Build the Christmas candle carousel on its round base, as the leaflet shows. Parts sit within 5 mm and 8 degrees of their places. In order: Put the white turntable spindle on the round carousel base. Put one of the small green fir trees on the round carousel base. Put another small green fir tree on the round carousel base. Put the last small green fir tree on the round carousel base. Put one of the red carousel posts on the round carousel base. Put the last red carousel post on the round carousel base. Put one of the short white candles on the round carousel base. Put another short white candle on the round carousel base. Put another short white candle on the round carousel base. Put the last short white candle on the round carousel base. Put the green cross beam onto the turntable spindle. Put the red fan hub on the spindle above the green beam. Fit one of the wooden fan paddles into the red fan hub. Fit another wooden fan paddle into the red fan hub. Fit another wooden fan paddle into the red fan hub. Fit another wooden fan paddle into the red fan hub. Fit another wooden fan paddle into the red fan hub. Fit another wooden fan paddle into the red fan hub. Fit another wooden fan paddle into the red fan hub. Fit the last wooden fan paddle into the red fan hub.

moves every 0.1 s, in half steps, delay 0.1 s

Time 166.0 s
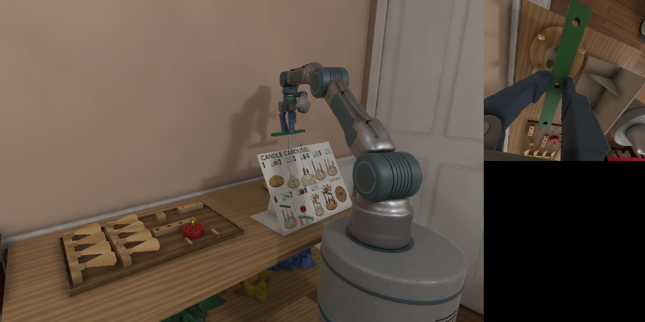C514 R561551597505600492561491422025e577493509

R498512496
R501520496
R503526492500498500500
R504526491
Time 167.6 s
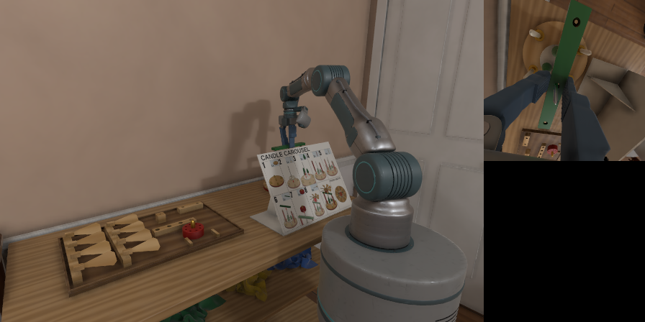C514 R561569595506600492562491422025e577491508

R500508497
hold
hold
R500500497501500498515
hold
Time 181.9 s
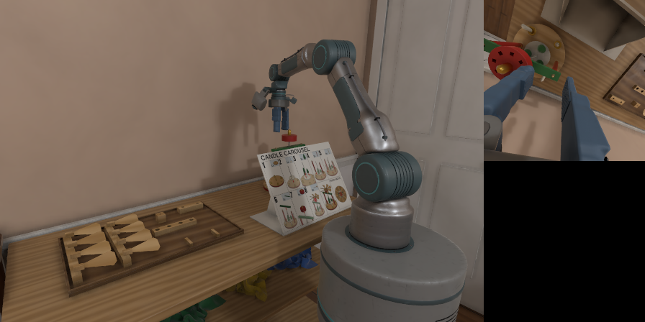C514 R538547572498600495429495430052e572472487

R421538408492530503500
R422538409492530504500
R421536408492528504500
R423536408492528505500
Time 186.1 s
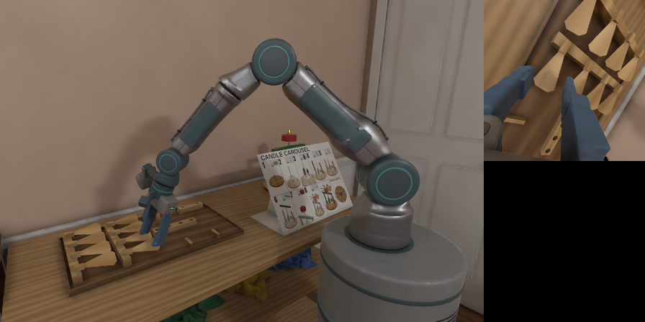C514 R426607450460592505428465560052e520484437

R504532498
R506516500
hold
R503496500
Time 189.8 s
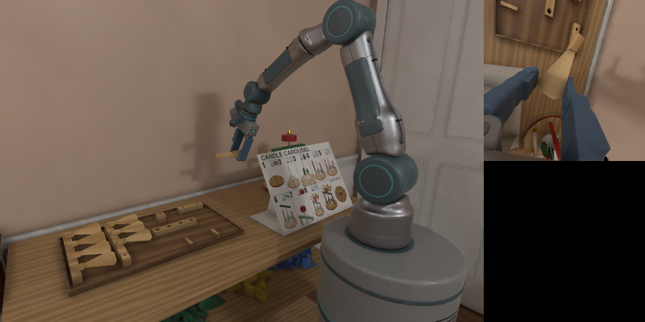C514 R496559531466592518454466582044e573457454

R590476580501514498500
R590476579503512499500
R589476578501512498500
R590474579501512498500
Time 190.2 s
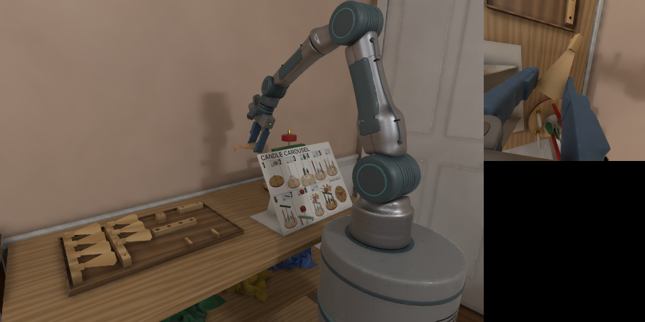C514 R514555547467592521461466586044e578457458

R591474579501512498500
R592476577502512499500
R594476573501514498500
R593476573500514498500
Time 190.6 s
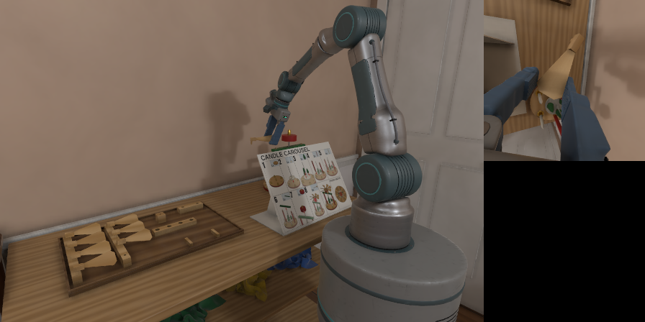C514 R533550563470592524468467589044e582458464

R593474572500512498500
R594476572500512498500
R595476570500512498500
R596476570502512498500
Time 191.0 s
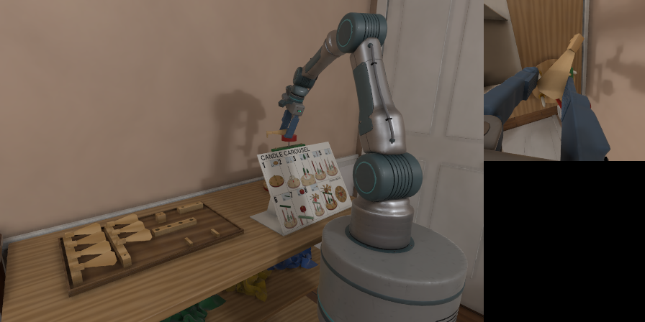C514 R552545578472593525475468591044e586461471

R595474568502512500500
R597474566500512500500
R596476566500512498500
R595484566500512498500
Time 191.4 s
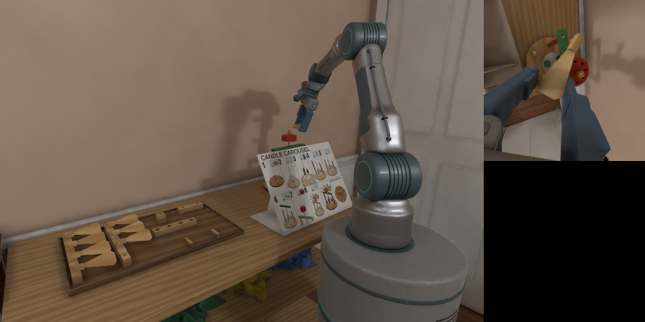C514 R571541592474593527483468593044e592465481

R588494560502512498500
R560518539
R528536515502504500500
R504532500
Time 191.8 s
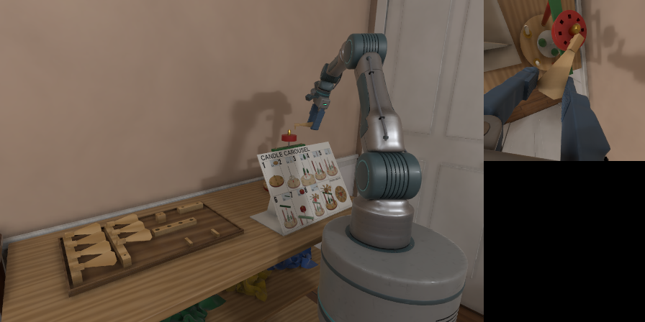C514 R584544601476593529488468594044e596470488

hold
hold
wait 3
R496498496
R494496494
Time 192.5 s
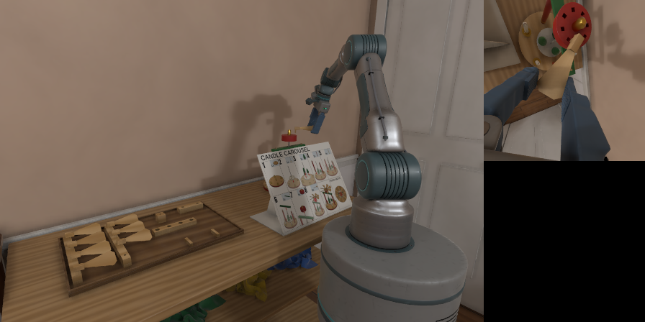C514 R584546601476593529488467594044e596470488

hold
R498496496
hold
hold
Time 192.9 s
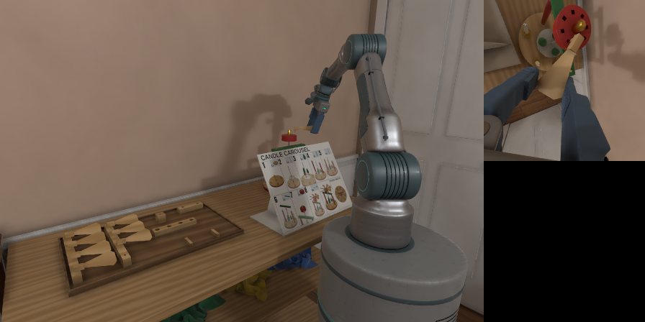C514 R584546600476593529488467594044e596470488

R498500496500500498500
R498504494
R496506494502500498500
R498504494502500498500
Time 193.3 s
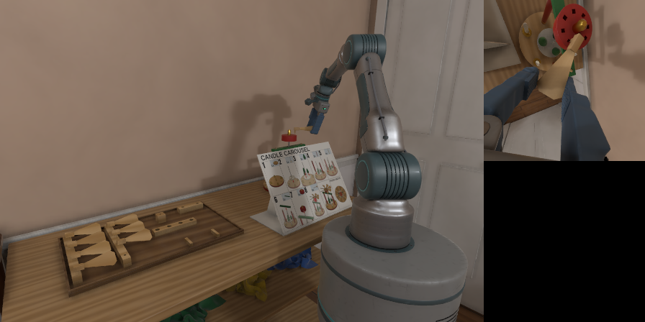C514 R584547600477593529488468594044e596470488

R498500496
hold
hold
hold
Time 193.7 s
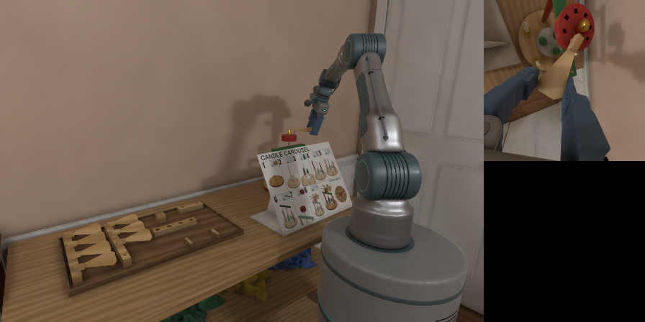C514 R583547600478593530487467594044e595470488

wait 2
R498498496500500498500
R498502496
R498504498
R500506498
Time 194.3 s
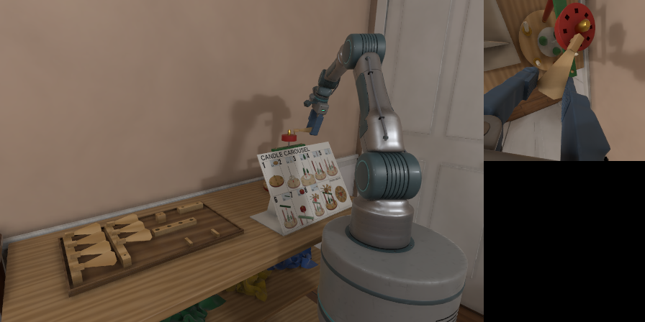C514 R583548600479593530487467594044e595470488

R500506498
R500508496
R500510496
R500512496
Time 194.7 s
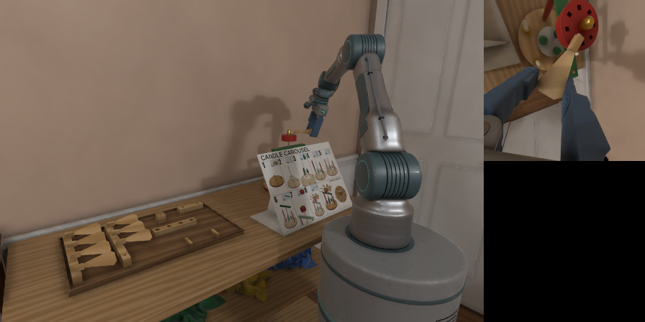C514 R583550600479593530487467594044e595470488

R500510496
hold
hold
hold
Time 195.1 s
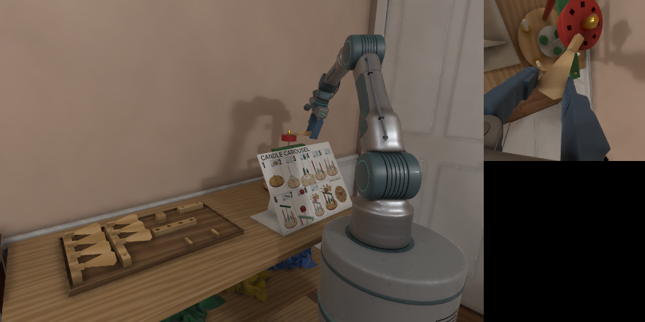C514 R583552600478593530487467594044e595470488

hold
R500502486500516502500
R502504472500532506500
R501502460500544504500
R497498456500548502500
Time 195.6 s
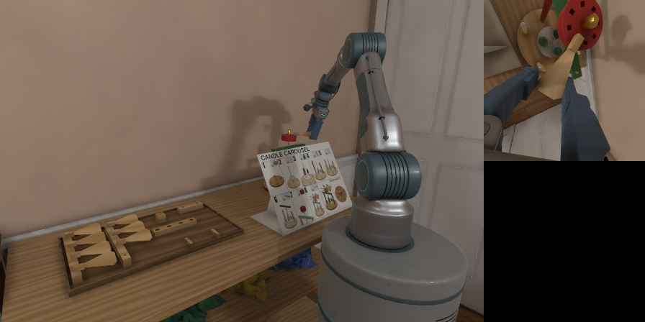C514 R584553597480592533502467594044e595467483

R492498457500550500500
R488498458500548500500
R487498460500546500500
R484498461500544500500
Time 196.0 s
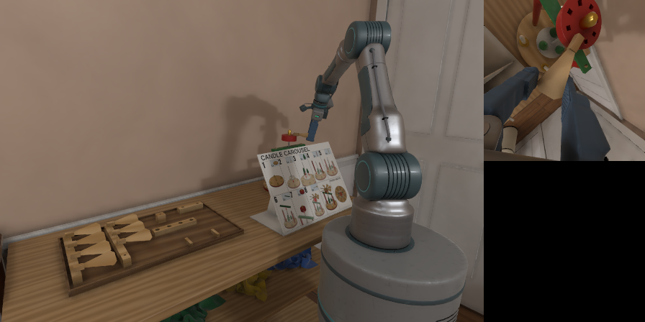C514 R582553589491592538533467588044e591462474

R484498463500542500500
R483496468500540500500
R483498472498536501500
R484498479499528501500
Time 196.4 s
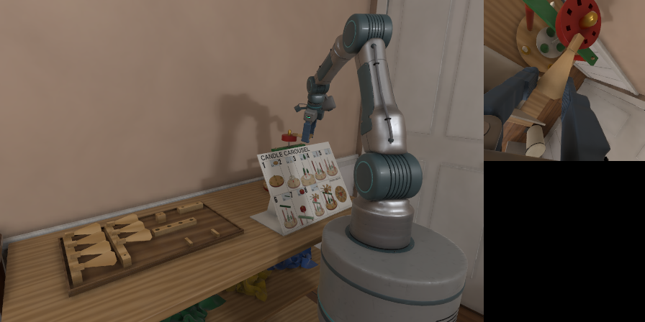C514 R579553583503592539557466575044e588459469

R494498492500506500500
R503496503500488500500
R507496504500486500500
hold
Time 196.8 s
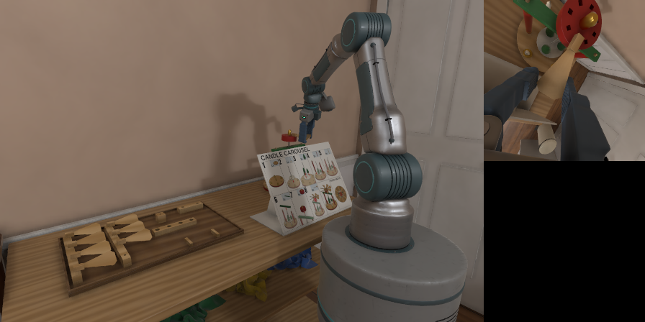C514 R578553582503592539559467573044e588459469

hold
hold
hold
R499498499500500500510
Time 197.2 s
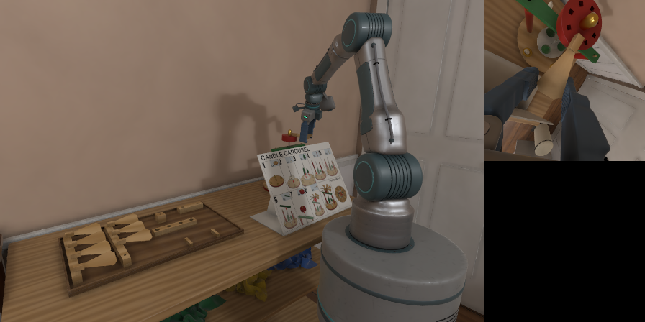C514 R578553582503592539558467574044e588459469

R499498499500500500508
hold
hold
hold
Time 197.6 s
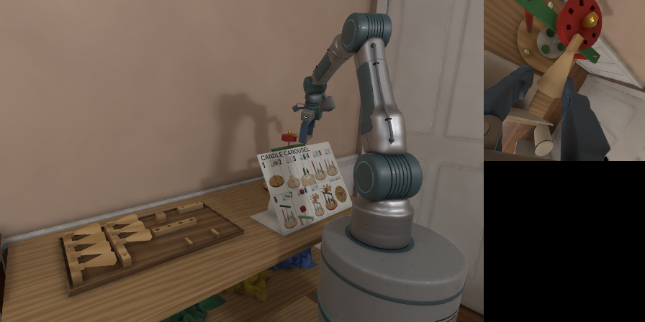C514 R578553582503592539558467574053e588460470

R501482499
R503460500
R490442493500496500500
R469434483500492500500
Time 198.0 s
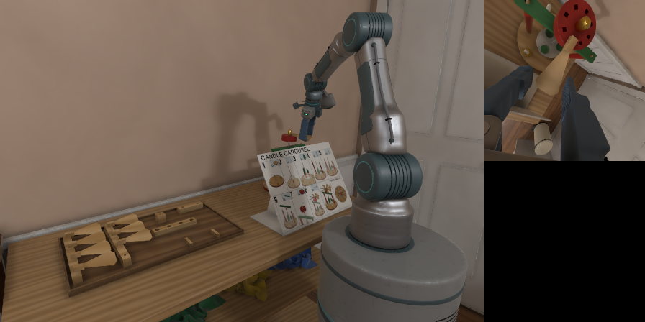C514 R578547582503592539558467575053e589459468

R438456468500486500500
R413492455500480500500
R399524448500476500500
R397532445500476500500
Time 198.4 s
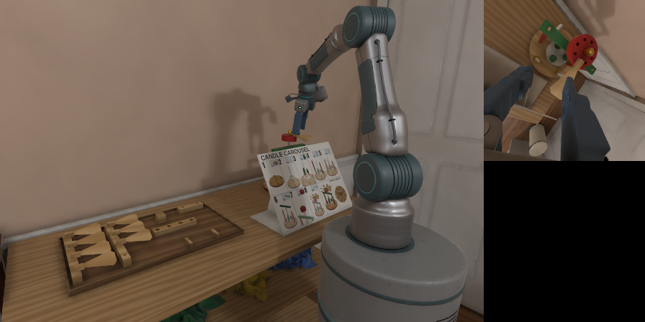C514 R563544575498592539548467581053e586457462

R399532444500476500500
R398534442500476500500
R399534444501476502500
R401534442499476503500
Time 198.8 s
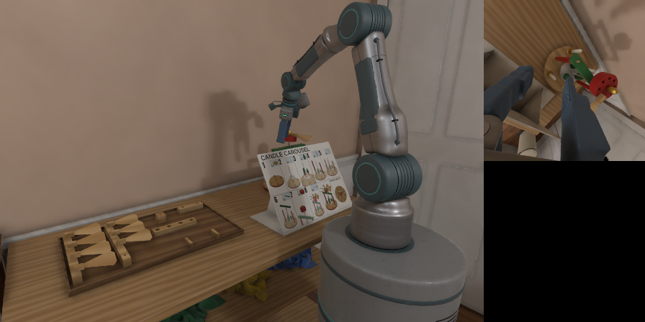C514 R542551564493592539534466588053e581456459

R402534439498474501500
R401534439498474501500
R401534438501474502500
R406534437501476502500
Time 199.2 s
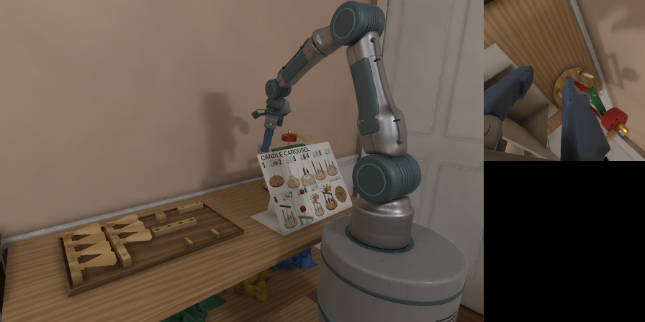C514 R523559553486592537518466592053e576457457

R405534436501476502500
R405534436498474501500
R406534434498474500500
R408534434498474502500
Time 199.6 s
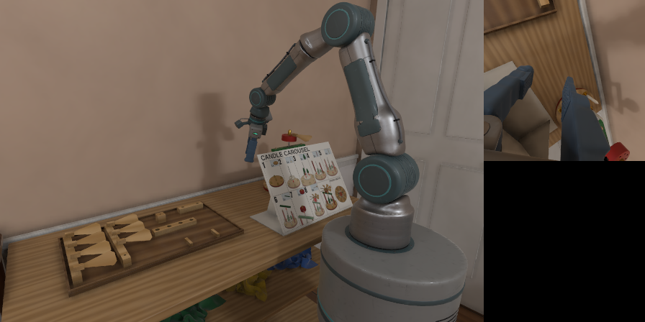C514 R503566540481592534502466594053e569458457

R409534435500476502500
R409534433500474502500
R410534432500474502500
R411534430500474502500
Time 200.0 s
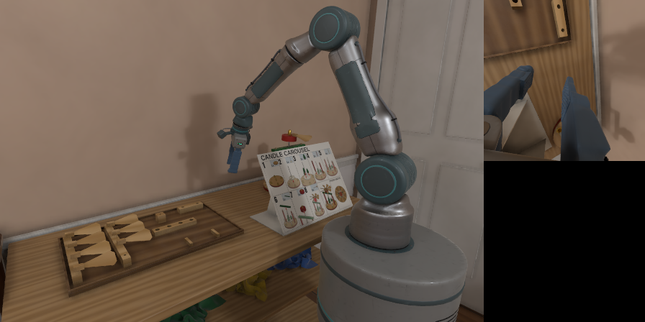C514 R485573527475592530486466593053e561461457

R412534430500476502500
R413534428498474502500
R413534428498474502500
R414532428500474502500
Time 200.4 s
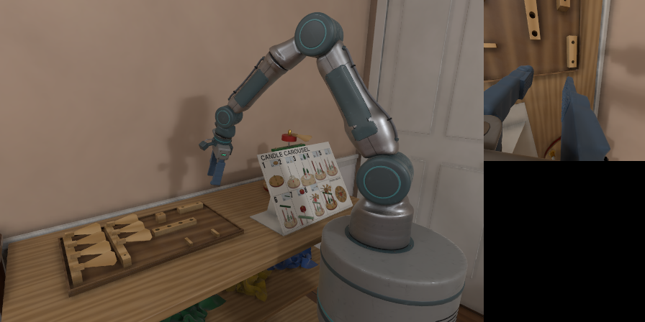C514 R466581513470592525470466589053e550465456

R415534425500476502500
R418534426500474502500
R418534424499474502500
R418534423499474502500
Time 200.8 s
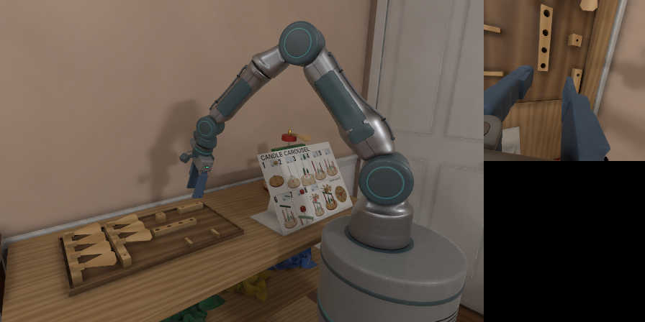C514 R449588498466592520454466582053e539471454

R419532423499476502500
R420534423499474502500
R421534421499474502500
R424534419499474502500
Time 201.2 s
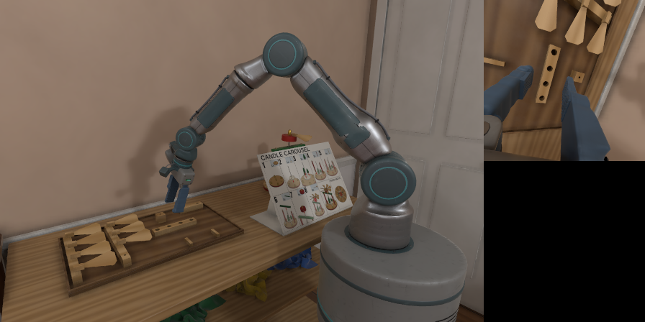C514 R432596483463592513441466573053e528479450

R426532422499476502500
R430530426499476502500
R442526437499480502500
R458518451500484503500
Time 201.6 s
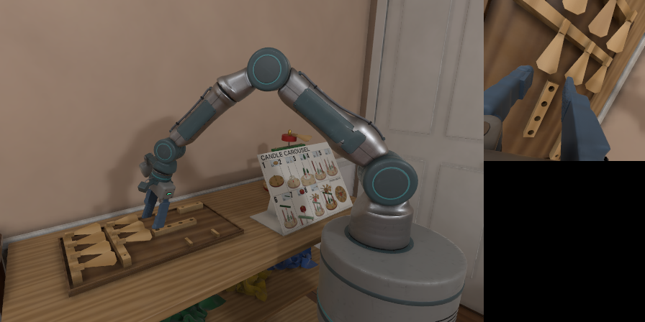C514 R418602468462592507430466563053e518488446

R477508472
R491500489
hold
R503498500
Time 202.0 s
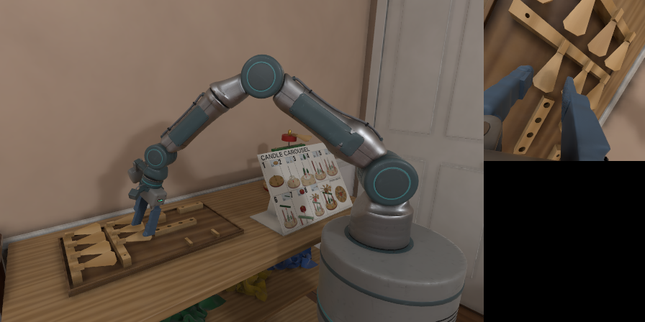C514 R414604464461592506428465560053e516490444

hold
hold
hold
R504496501
R506494503
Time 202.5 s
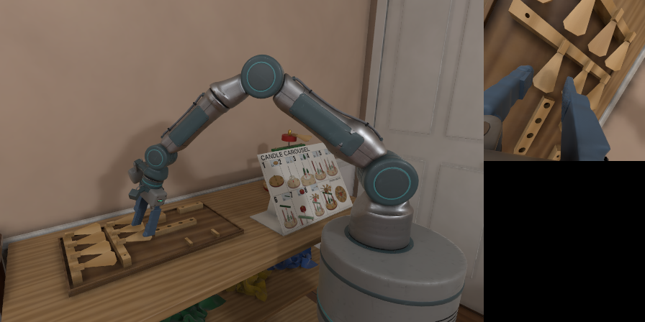C514 R414604464461592506428465560053e516490444

hold
hold
hold
R506520500
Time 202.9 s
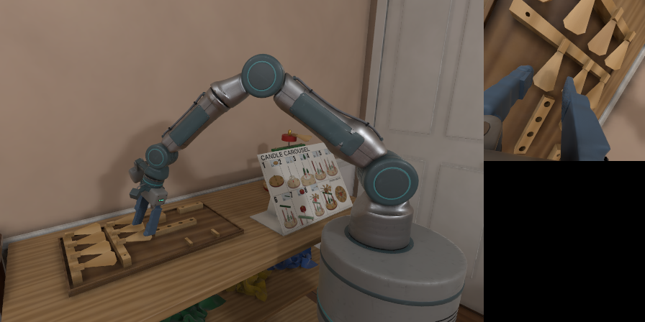C514 R415604464461592506428465560053e516489445

R506538500501498501500
R508546500
R507532498
R507518498
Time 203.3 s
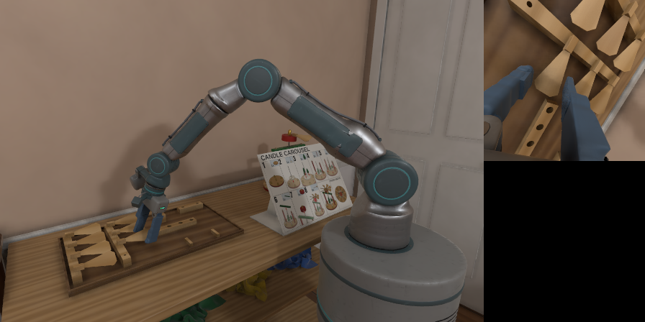C514 R416612464460592506428465559053e514493445

hold
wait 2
R501496499500500500460
R501496499500500500460
R503496500499500501460
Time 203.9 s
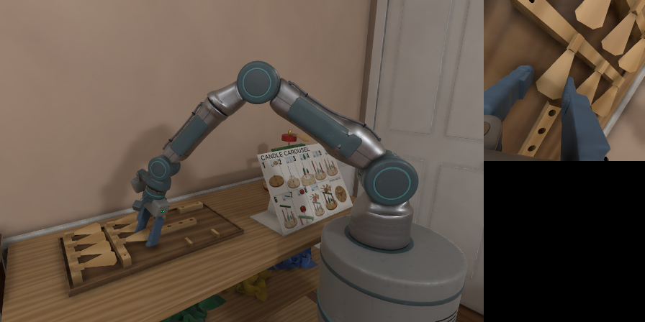C514 R415613464460592506428465559050e513493445

R503496500499500501460
R503496500500500500490
R503496500500500500490
R503482500501500501490
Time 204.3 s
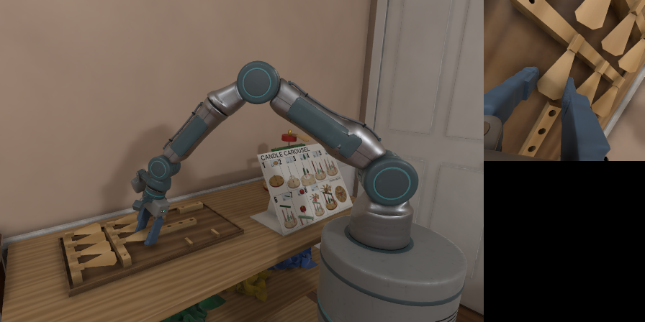C514 R416613464460592505428465560045e513493445

R503456500
R513434512500502500500
R532432533500506500500
R553440557500508500500
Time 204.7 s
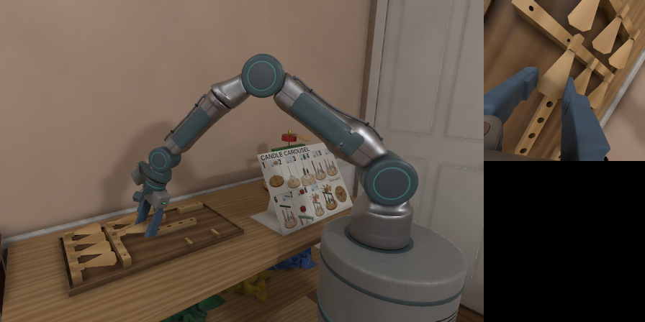C514 R418603467460591507429464561044e518487446

R569450573500510500500
R576456583500512500500
R581460584500512500500
R583460585500512500500
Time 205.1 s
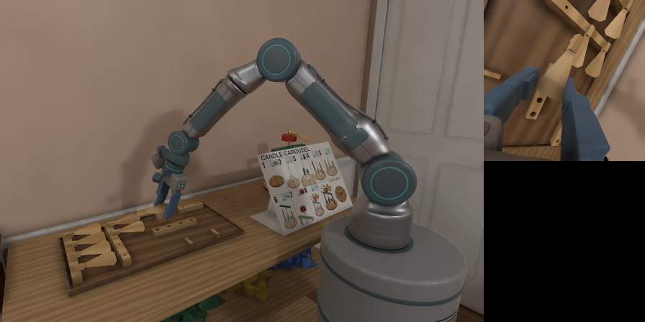C514 R432594483460591509434464566044e529477451

R585460583501512498500
R585460583501512498500
R584460582503512500500
R585460582502512501500
